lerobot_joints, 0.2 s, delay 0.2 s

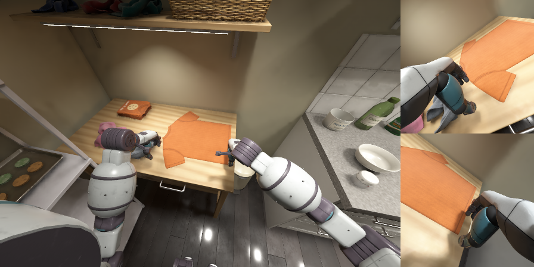R joints 44 36 -54 122 14 -87 58, 573 -64 875, 0 0 -100, 100 3 0, 65, tips 21 15 153, 30 100 155, 6 101 154. L joints 10 12 17 132 20 -93 -4, 506 347 913, 0 1 -100, -100 0 0, 66, tips 22 -15 153, 30 -100 154, 6 -102 154. Torso joints 532. Base. Head 12 48. Camera 151 17 1507, 66 14 -74, 21 -98 0
{"right_j1.pos": 43.7, "right_j2.pos": 35.7, "right_j3.pos": -53.8, "right_j4.pos": 122.4, "right_j5.pos": 13.8, "right_j6.pos": -87.2, "right_j7.pos": 58.4, "right_grip.pos": 55, "right_thumb_x.pos": 21.5, "right_thumb_y.pos": 14.9, "right_thumb_z.pos": 153.4, "right_index_x.pos": 29.5, "right_index_y.pos": 100.1, "right_index_z.pos": 154.7, "right_middle_x.pos": 6.1, "right_middle_y.pos": 101.3, "right_middle_z.pos": 154.5, "left_j1.pos": 10.5, "left_j2.pos": 12.2, "left_j3.pos": 16.8, "left_j4.pos": 132.0, "left_j5.pos": 19.6, "left_j6.pos": -93.0, "left_j7.pos": -4.3, "left_grip.pos": 55, "left_thumb_x.pos": 21.5, "left_thumb_y.pos": -14.8, "left_thumb_z.pos": 153.1, "left_index_x.pos": 29.6, "left_index_y.pos": -100.0, "left_index_z.pos": 154.5, "left_middle_x.pos": 6.1, "left_middle_y.pos": -101.8, "left_middle_z.pos": 154.5, "t1.pos": 532.3, "forward.pos": 0.0, "left.pos": 0.0, "turn_left.pos": 0.0, "pan.pos": 12.0, "tilt.pos": 48.0}

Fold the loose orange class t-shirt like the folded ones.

{"right_j1.pos": 43.7, "right_j2.pos": 34.5, "right_j3.pos": -54.1, "right_j4.pos": 122.2, "right_j5.pos": 13.2, "right_j6.pos": -87.9, "right_j7.pos": 59.1, "right_grip.pos": 44, "right_thumb_x.pos": 21.4, "right_thumb_y.pos": 21.2, "right_thumb_z.pos": 153.4, "right_index_x.pos": 29.5, "right_index_y.pos": 94.0, "right_index_z.pos": 154.7, "right_middle_x.pos": 6.1, "right_middle_y.pos": 93.3, "right_middle_z.pos": 154.5, "left_j1.pos": 8.0, "left_j2.pos": 13.1, "left_j3.pos": 12.2, "left_j4.pos": 133.3, "left_j5.pos": 17.4, "left_j6.pos": -90.6, "left_j7.pos": 0.0, "left_grip.pos": 44, "left_thumb_x.pos": 21.6, "left_thumb_y.pos": -20.3, "left_thumb_z.pos": 153.2, "left_index_x.pos": 29.5, "left_index_y.pos": -93.5, "left_index_z.pos": 154.5, "left_middle_x.pos": 6.1, "left_middle_y.pos": -94.1, "left_middle_z.pos": 154.5, "t1.pos": 532.1, "forward.pos": -0.1, "left.pos": -0.1, "turn_left.pos": 0.0, "pan.pos": 11.9, "tilt.pos": 48.0}
